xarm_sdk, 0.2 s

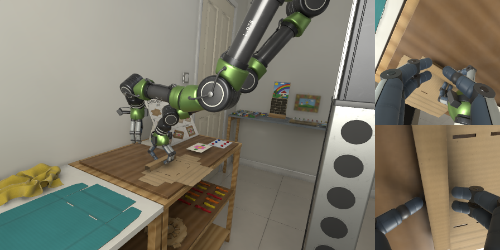R 552 64 799, -16 -1 -99, -99 -4 16, 40, tips 0 -29 129, 12 28 131, -12 27 131. L 604 170 928, 0 0 -100, 53 -85 0, 16, tips 0 17 145, 12 -17 147, -12 -16 147. Base. Camera -34 796 1195, 52 -83 -22, -84 -54 6
right.set_servo_cartesian([551.7, 64.3, 799.1, 171.1, -0.1, -87.8])
right.set_gripper_position(267)
right.move_thumb(0.0, -29.2, 129.0)
right.move_index(11.5, 27.6, 130.6)
right.move_middle(-11.5, 27.5, 130.6)
left.set_servo_cartesian([604.1, 170.0, 928.0, 179.8, 0.2, 31.8])
left.set_gripper_position(108)
left.move_thumb(0.0, 16.7, 145.3)
left.move_index(11.5, -16.7, 146.9)
left.move_middle(-11.5, -16.1, 146.6)
base.move(0.0, 0.0, 0.0)

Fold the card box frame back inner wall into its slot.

right.set_servo_cartesian([551.5, 64.6, 808.1, 171.1, 0.0, -87.8])
right.set_gripper_position(270)
right.move_thumb(0.0, -28.9, 128.9)
right.move_index(11.5, 28.1, 130.5)
right.move_middle(-11.5, 28.0, 130.5)
left.set_servo_cartesian([604.2, 170.0, 928.0, 179.8, 0.2, 31.8])
left.set_gripper_position(110)
left.move_thumb(0.0, 17.5, 145.4)
left.move_index(11.5, -16.2, 147.3)
left.move_middle(-11.5, -15.4, 146.7)
